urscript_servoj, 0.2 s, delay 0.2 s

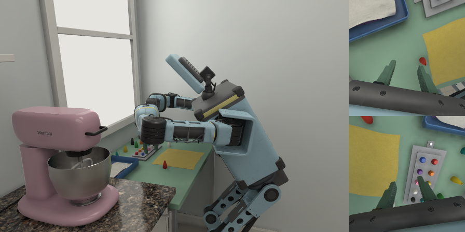R joints 123 42 -83 120 93 -96 -15, 442 -163 120, 5 0 -100, 100 4 5, 50. L joints 129 23 -91 109 101 -87 33, 434 39 121, -3 -5 -100, -79 -61 5, 51. Torso joints 363. Base. Camera 292 1292 609, 1 -97 -24, -100 0 -3
servoj([2.1461, 0.7386, -1.4561, 2.0861, 1.6260, -1.6745, -0.2639]) # right
rq_move(140) # right
servoj([2.2572, 0.3985, -1.5863, 1.8938, 1.7555, -1.5219, 0.5795]) # left
rq_move(136) # left
set_torso([0.363])
set_base([0.000, 0.000, 0.0000])

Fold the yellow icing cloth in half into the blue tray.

servoj([2.1420, 0.8018, -1.4737, 2.1247, 1.6441, -1.6599, -0.3365]) # right
rq_move(133) # right
servoj([2.2414, 0.3039, -1.5818, 1.9092, 1.7261, -1.5393, 0.4006]) # left
rq_move(129) # left
